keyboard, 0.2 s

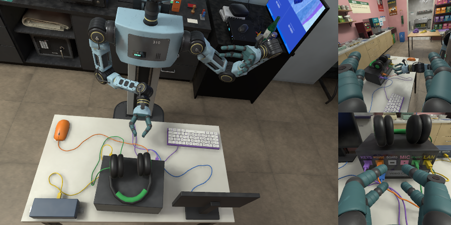R 17 939 507, -3 28 -96, -100 -1 3, 24, tips 18 -20 131, 19 20 131, -19 20 131, -19 -20 131. L 367 601 704, -91 7 -42, -41 14 90, 112, tips 19 66 131, 19 -66 131, -19 -66 131, -19 66 131. Base. Camera 1084, 14 82 56, 99 -17 0

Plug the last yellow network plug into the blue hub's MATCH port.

R> d31 f4 s9 x1
